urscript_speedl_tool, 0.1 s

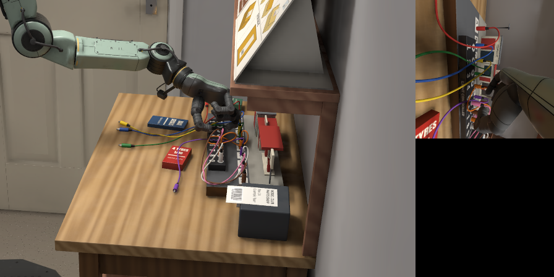R 74 781 1661, 25 58 -77, 95 -1 31, 22, tips 23 28 129, 23 85 130, 8 52 89, -13 48 80. Camera 866, 2 44 90, 100 -5 0

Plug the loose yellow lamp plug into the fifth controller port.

speedl(in_tool([-0.029, 0.001, -0.132, 0.00, 0.00, 0.00]), a=5)
rq_move(208)
set_thumb([0.000, 0.000, 0.000])
set_index([0.000, 0.000, 0.000])
set_middle([0.000, 0.000, 0.000])
set_ring([0.000, 0.000, 0.000])
